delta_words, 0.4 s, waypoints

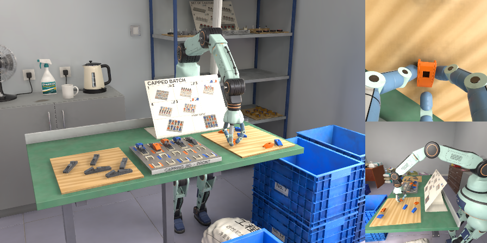R 225 578 1593, 0 100 -1, 68 -1 -74, 32, tips 0 -20 146, 15 10 146, -29 17 147. Base. Camera 603, 0 29 96, 100 1 0

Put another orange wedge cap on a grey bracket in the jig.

R left 14 up 34 near 3 close 15t500505498i496493497m500500500 B500500500
